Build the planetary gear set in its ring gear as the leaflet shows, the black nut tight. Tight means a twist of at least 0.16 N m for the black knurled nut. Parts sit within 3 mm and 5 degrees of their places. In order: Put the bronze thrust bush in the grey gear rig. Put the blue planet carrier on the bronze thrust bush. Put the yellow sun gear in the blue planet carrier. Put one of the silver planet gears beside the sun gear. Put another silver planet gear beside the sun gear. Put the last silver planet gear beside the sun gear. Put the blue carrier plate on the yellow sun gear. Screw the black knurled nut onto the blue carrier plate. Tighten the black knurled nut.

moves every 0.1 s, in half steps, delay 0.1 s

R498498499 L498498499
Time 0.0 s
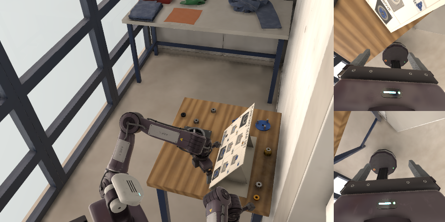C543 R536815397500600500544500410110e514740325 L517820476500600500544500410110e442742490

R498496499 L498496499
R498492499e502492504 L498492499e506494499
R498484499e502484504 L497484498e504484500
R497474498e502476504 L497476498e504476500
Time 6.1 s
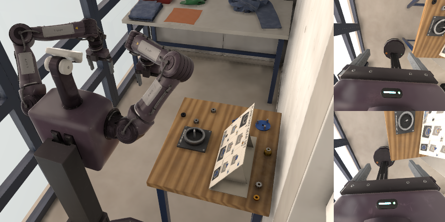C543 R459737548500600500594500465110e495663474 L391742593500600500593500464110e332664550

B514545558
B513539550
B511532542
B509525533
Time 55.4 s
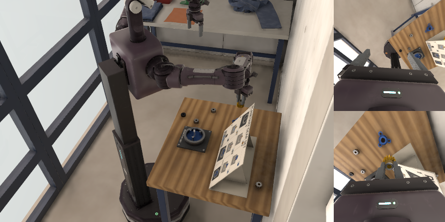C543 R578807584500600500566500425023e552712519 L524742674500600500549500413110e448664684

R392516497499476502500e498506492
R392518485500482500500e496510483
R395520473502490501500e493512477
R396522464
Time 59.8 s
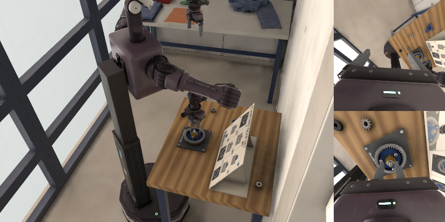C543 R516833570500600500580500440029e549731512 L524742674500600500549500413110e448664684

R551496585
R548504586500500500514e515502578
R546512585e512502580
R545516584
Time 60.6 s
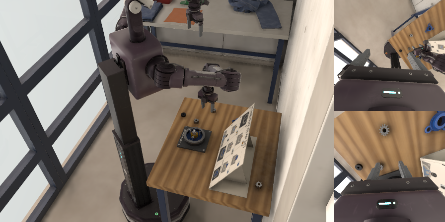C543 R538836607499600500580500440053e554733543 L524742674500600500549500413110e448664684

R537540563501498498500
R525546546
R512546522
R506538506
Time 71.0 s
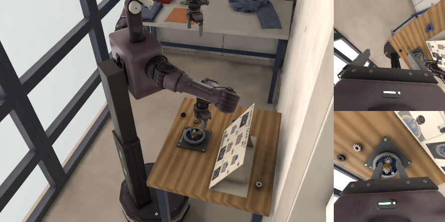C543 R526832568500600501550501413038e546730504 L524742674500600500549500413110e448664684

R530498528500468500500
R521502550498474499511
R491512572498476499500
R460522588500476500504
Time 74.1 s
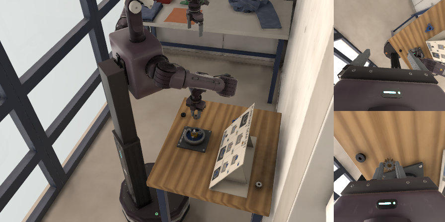C543 R519844601500600500583500445032e551743543 L524742674500600500549500413110e448664684

R474440439500476500500e513458456
R472448424500470500500
R476452417500470500500
R484460412500472500500
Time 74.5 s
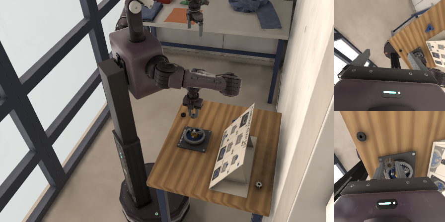C543 R513831587500600500592500462032e553734534 L524742675500600500549500413110e448664684

R490468409499474502500
R493478409497476501500
R494488414498478499500
R494498430500484500500
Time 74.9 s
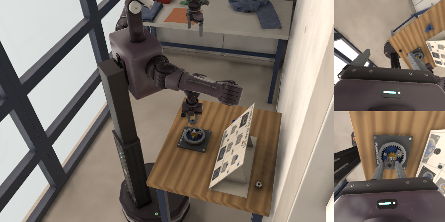C543 R512825567500600500598500480032e550728513 L524742674500600500549500413110e448664684

R494508449500490500500e467488435
R495518474500494500500e482498468
R498524492e490512489
R498518499e495514497
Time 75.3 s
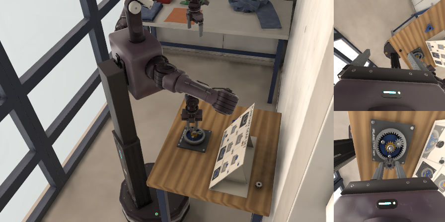C543 R511828558500600500599500487032e542727498 L524742674500600500549500413110e448664684

R499506502e497510498
Re497506501
hold
hold
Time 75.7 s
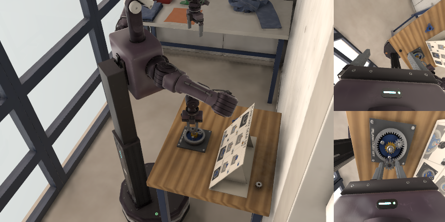C543 R511830558500600500599500487032e541729497 L524742674500600500549500413110e448664684

hold
hold
hold
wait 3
R498512499
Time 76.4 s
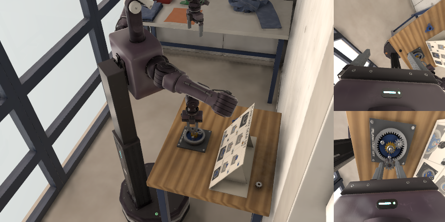C543 R511830558500600500599500487032e541729497 L524742674500600500549500413110e448664684

R499526497500498500500
R497534498
R497534501
R498532499
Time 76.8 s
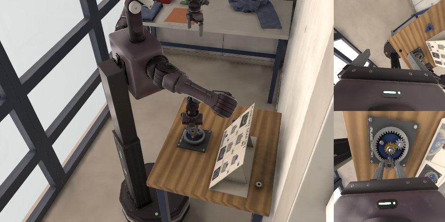C543 R511836558500600500599500488032e541731498 L524742674500600500549500413110e448664684

R498526499
R497518501
R496512500
R497508501
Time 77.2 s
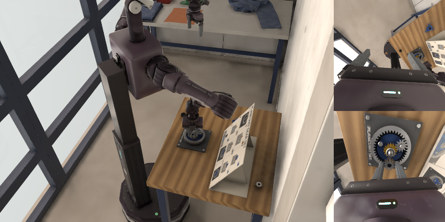C543 R511841558500600500599500488032e542734499 L524742674500600500549500413110e448664684

hold
hold
hold
R498504499500506500500
R498508499500510500500
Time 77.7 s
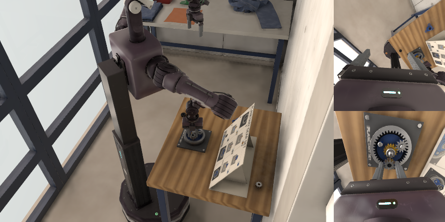C543 R511842558500600500599500488032e542734499 L524742674500600500549500413110e448664684

R497510501501498498500
R497510501499484497500
R498512499498484499500
R498514499
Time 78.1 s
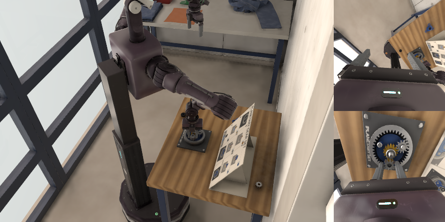C543 R511845558501600500599499490032e542736500 L524742674500600500549500413110e448664684

R497514501500498500500
R497514501
Re505500508
hold
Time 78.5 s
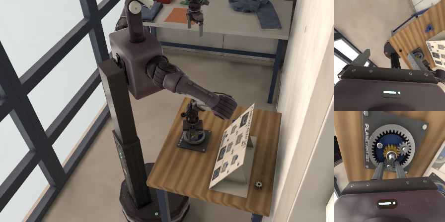C543 R511848558500600500600499493032e542737501 L524742674500600500549500413110e448664684

hold
hold
R498500499500500500510
R498494499500500500506
R498470499
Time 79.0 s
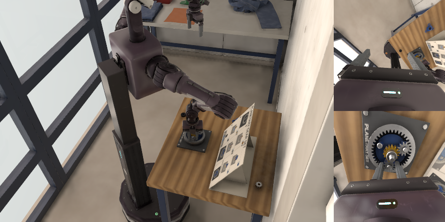C543 R511848558500600500600500493032e543737502 L524742674500600500549500413110e448664684

R499444502
R509428505
R523424512500500500500
R549434523500498500500e510462504
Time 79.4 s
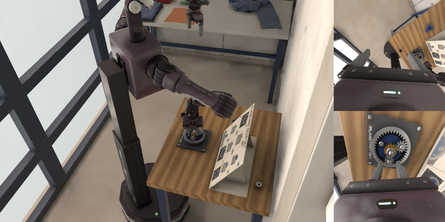C543 R512838558500600500600500493038e542732498 L524742674500600500549500413110e448664684

R574448536500498500503e516466519
R588458545500498500500e519472526
R590462544500498500504
R589462543498498499500
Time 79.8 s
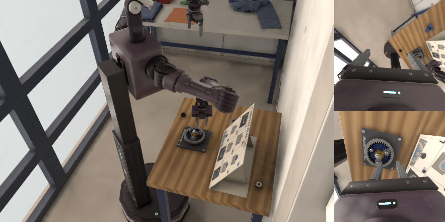C543 R527826565500600501600500495038e544725500 L524742674500600500549500413110e448664684

R589462543498496499505
R590462541500496500500
R592464538500496500500
R594470535500494500500e520482543
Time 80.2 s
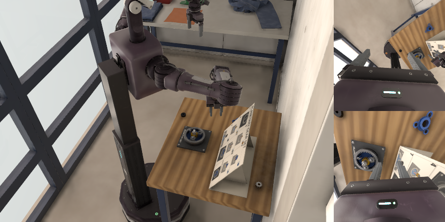C543 R548817575500600500600500497043e548721506 L524742674500600500549500413110e448664684

R599478530500494500503e519482545
R601494523501494498500e518490544
R601506515
R601514511499496497500
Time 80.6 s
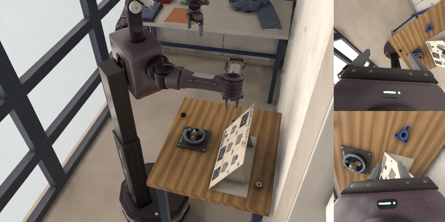C543 R570813582499600500600501502046e551718515 L524742674500600500549500413110e448664684

R601516511498494499503
R602520509500494500500
R600526505501496498500
R592542496499496497500
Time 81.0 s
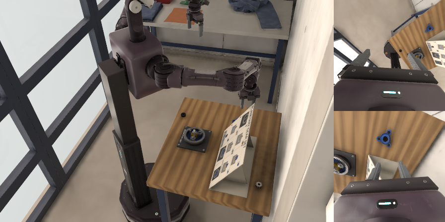C543 R594817584499600500600501505049e554720528 L524742674500600500549500413110e448664685

R581558487499494497503e500536592
R566570470501492498500e493548583
R552572454501488498500
R529566431499484497500
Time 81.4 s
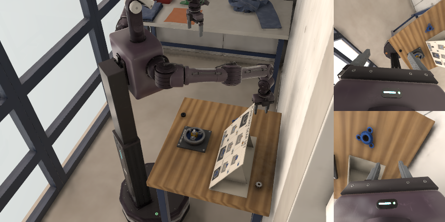C543 R612829581499600500599501510052e555727545 L524742674500600500549500413110e448664684

R504554413499482497500
R483534395501488498500
R467516393501496498500
R465502394
